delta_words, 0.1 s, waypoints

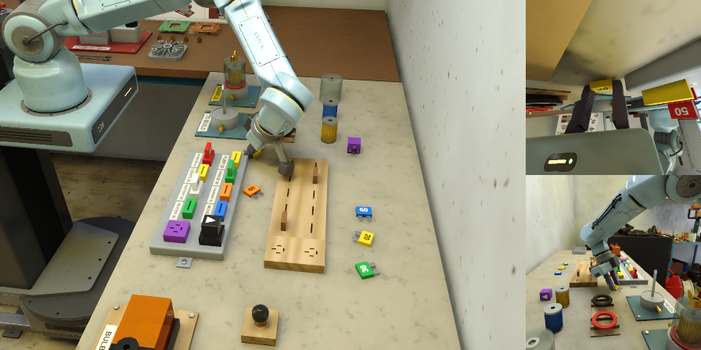R -27 604 867, -37 86 35, -68 0 -73, 27. Camera 620, 0 61 79, 100 0 0

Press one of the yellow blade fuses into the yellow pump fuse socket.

R left 2 up 41 near 3 tipright 1 close 27
